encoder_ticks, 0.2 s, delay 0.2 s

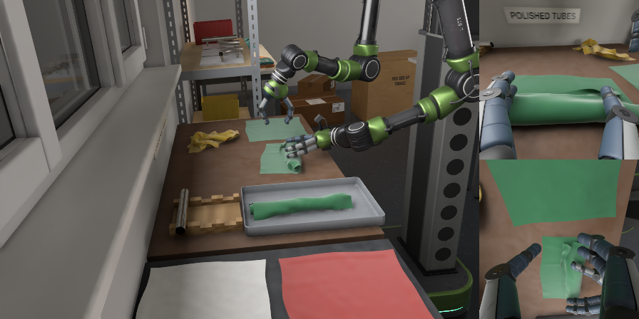R joints -26 -1 112 -18 -76 -153, 478 -59 887, 0 0 -100, -100 3 0, 56, tips 0 -37 145, 12 36 146, -12 36 147. L joints -6 -27 97 93 -43 -12, 458 101 843, 97 -15 -21, -17 -98 -9, 126, tips 0 75 145, 12 -74 146, -12 -74 146. Torso joints 656. Base. Camera 677 1422 1370, -3 -92 -39, -100 6 -7
1746,2039,3322,1841,1188,311,56,0,-37,145,12,36,146,-12,36,147,1984,1743,3152,3107,1560,1910,126,0,75,145,12,-74,146,-12,-74,146,656,0,0,2048

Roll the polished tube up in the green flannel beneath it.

1747,2039,3322,1841,1188,311,56,0,-37,145,12,36,146,-12,36,147,1985,1748,3137,3117,1559,1896,126,0,75,145,12,-74,146,-12,-74,146,656,0,0,2048
